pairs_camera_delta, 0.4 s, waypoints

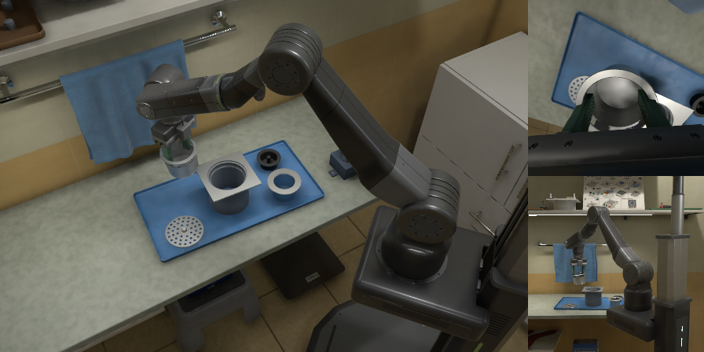R -225 -61 1337, 0 67 74, 55 -63 56, 58. Camera 1928, -1 -67 -75

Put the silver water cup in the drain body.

position x=+82 y=-3 z=-8 rotation rx=+0.0 ry=+0.2 rz=+0.0 grip=+7
